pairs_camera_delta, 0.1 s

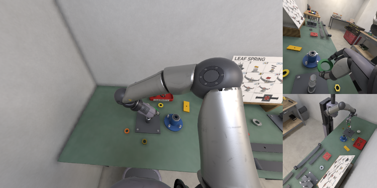R 65 92 501, 34 27 90, 76 49 -43, 27, tips 13 11 105, 13 63 106, 5 38 53, -8 37 47. Base. Head 4 49. Camera 646, 0 -66 -75

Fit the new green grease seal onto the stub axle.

position x=-18 y=-25 z=+22 rotation rx=+0.5 ry=-4.4 rz=-5.0 grip=-14 thumb thumb_x=+1 thumb_y=+14 thumb_z=-2 index index_x=+2 index_y=-15 index_z=-3 middle middle_x=+0 middle_y=+0 middle_z=+0 ring ring_x=+0 ring_y=+0 ring_z=+0 | base forward=+0 left=+0 turn_left=+0.0
